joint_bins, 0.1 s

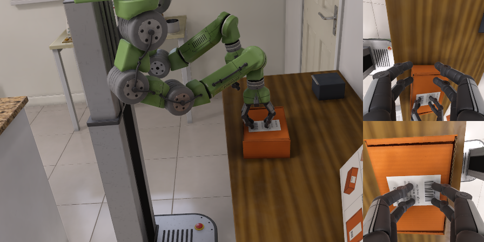R joints -30 -26 71 60 132 130 -13, 417 -12 87, 5 0 -100, -100 8 -5, 36, tips 18 -28 146, 18 24 145, -18 24 145, -18 -27 146. L joints -2 -45 65 103 126 141 -52, 386 183 162, 24 -2 -97, 97 1 24, 44, tips 18 30 147, 18 -30 146, -18 -30 146, -18 29 146. Torso joints 745. Base. Camera 277 -1321 849, -9 87 -49, 99 5 -11

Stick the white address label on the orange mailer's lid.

128 129 124 132 127 129 127 0 128 131 127 128 126 127 128 126 127 128 131 126 128 124 132 126 132 123 132 89 128 128 128 128 128 128 128 128 128 128 128 128 129 128 128 128
